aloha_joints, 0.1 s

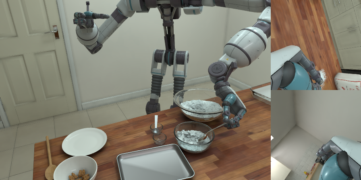R joints 28 45 -6 129 59 -26 87, 632 -165 512, 27 96 7, 96 -27 10, 119, tips 21 -14 152, 30 130 154, 6 130 155. L joints 100 63 -122 102 7 -54 -128, 779 477 155, 97 -15 -19, 2 -74 67, 0, tips 21 -49 152, 33 -64 155, 6 -65 153. Torso joints 530. Camera 1559 468 642, -81 -39 -43, -41 91 -6
[1.747, 1.102, -2.135, 1.773, 0.122, -0.934, -2.226, 0.00, 0.021, -0.049, 0.152, 0.033, -0.064, 0.155, 0.006, -0.065, 0.153, 0.481, 0.789, -0.097, 2.256, 1.034, -0.461, 1.517, 1.00, 0.021, -0.014, 0.152, 0.030, 0.130, 0.154, 0.006, 0.130, 0.155, 0.530]

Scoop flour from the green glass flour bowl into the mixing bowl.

[1.684, 1.085, -2.117, 1.728, 0.054, -0.856, -2.144, 0.00, 0.028, -0.075, 0.141, 0.029, -0.046, 0.146, 0.006, -0.056, 0.148, 0.480, 0.790, -0.098, 2.255, 1.037, -0.458, 1.516, 1.00, 0.021, -0.014, 0.152, 0.030, 0.130, 0.154, 0.006, 0.130, 0.155, 0.530]
